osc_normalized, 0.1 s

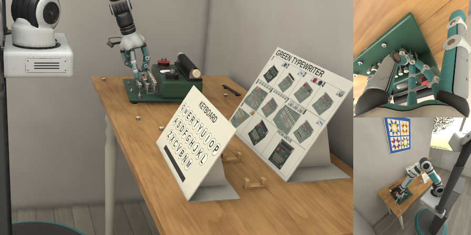R 460 305 76, 34 -3 -94, 94 -2 34, 11, tips 0 -13 146, 102 -33 139, 8 12 146, -8 11 146, -99 -32 140. Base. Camera 26 -1667 580, 27 90 -33, 96 -27 7

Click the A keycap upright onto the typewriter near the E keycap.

[-0.001, -0.001, -0.014, -0.001, 0.001, 0.026, 1.00, 0.000, 0.000, 0.000, 0.000, 0.000, 0.000, 0.000, 0.000, 0.000, 0.000, 0.000, 0.000, 0.000, 0.000, 0.000, 0.000, 0.000, 0.000]
